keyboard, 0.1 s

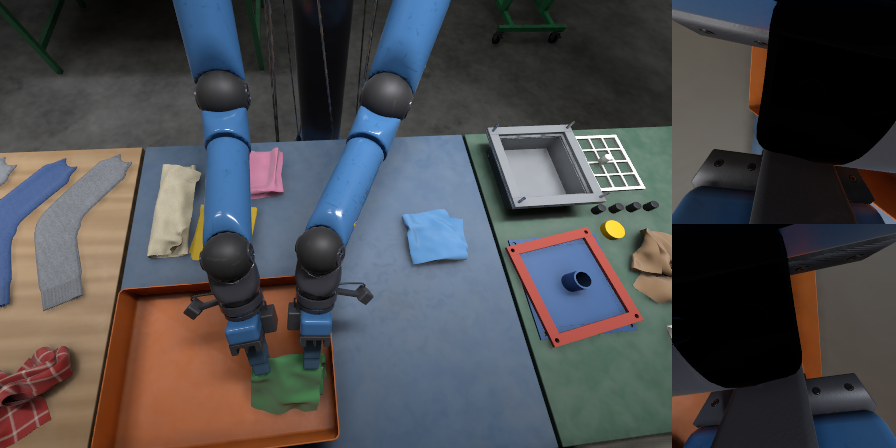R -100 609 -24, 18 69 -70, 6 -72 -69, 4. L -11 609 -15, -5 69 -72, -6 72 69, 5. Base. Camera 704, 5 92 39, 100 -6 0

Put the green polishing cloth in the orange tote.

R> f1 w3 L> f1 w3 z2
